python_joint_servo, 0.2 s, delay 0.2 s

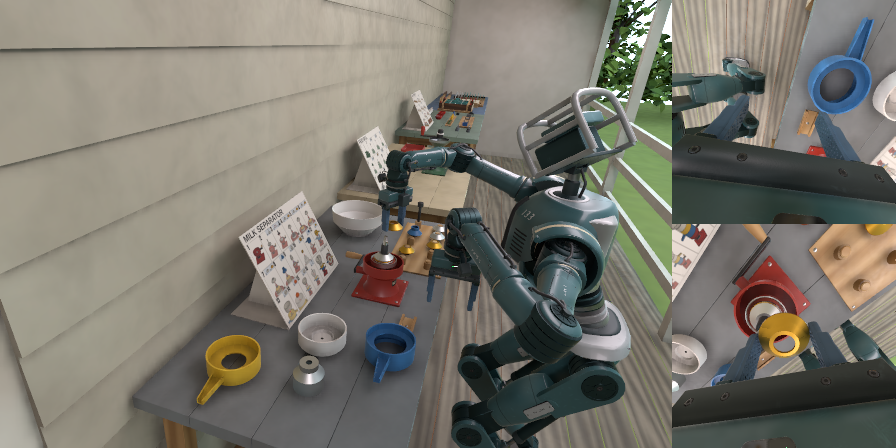R joints 108 14 -94 76 -73 95 92, 496 -29 949, -1 -1 -100, -49 -87 1, 60. L joints 97 84 -74 139 108 -104 -31, 273 302 922, 1 -1 -100, 100 2 1, 85. Torso joints 261. Base. Camera 245 1236 1497, 30 -86 -40, -94 -35 4
right.servo_j([1.879, 0.237, -1.639, 1.325, -1.280, 1.660, 1.601])
right.gripper.move(0.060)
left.servo_j([1.700, 1.467, -1.291, 2.423, 1.892, -1.817, -0.548])
left.gripper.move(0.085)
torso.move(0.261)
base.move(0.000, 0.000, 0.000)

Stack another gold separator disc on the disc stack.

right.servo_j([1.853, 0.116, -1.647, 1.181, -1.299, 1.644, 1.575])
right.gripper.move(0.054)
left.servo_j([1.700, 1.468, -1.291, 2.423, 1.893, -1.816, -0.548])
